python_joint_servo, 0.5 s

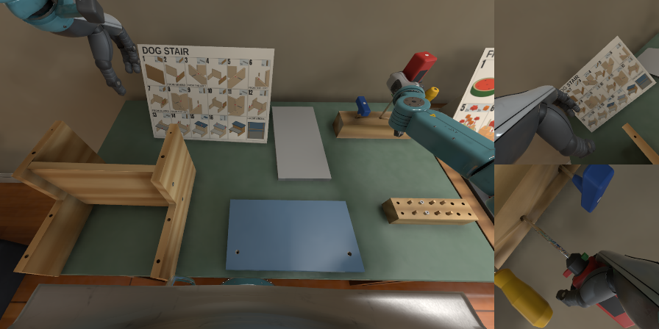R joints 57 45 -60 66 -33 -41 15, 700 -510 1005, 47 -88 -6, 88 47 1, 0, tips 29 26 126, 20 39 106, 5 31 95. L joints 77 48 -43 118 60 -105 51, 494 244 1137, -1 0 -100, -100 -1 1, 59, tips 16 -9 124, 21 -83 125, 4 -83 125. Torso joints 325. Base. Camera 133 1 1369, 56 1 -83, 2 -100 0
right.servo_j([0.998, 0.790, -1.039, 1.157, -0.571, -0.721, 0.263])
right.gripper.move(0.000)
right.move_thumb(0.029, 0.026, 0.126)
right.move_index(0.020, 0.039, 0.106)
right.move_middle(0.005, 0.031, 0.095)
left.servo_j([1.350, 0.843, -0.746, 2.054, 1.043, -1.835, 0.884])
left.gripper.move(0.059)
left.move_thumb(0.016, -0.009, 0.124)
left.move_index(0.021, -0.083, 0.125)
left.move_middle(0.004, -0.083, 0.125)
torso.move(0.325)
base.move(0.000, 0.000, 0.000)

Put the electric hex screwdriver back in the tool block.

right.servo_j([0.984, 0.770, -1.035, 1.123, -0.607, -0.710, 0.297])
right.move_thumb(0.031, 0.042, 0.123)
right.move_index(0.019, 0.033, 0.101)
right.move_middle(0.005, 0.029, 0.092)
left.servo_j([1.349, 0.845, -0.745, 2.055, 1.044, -1.834, 0.884])
left.move_thumb(0.015, -0.009, 0.124)
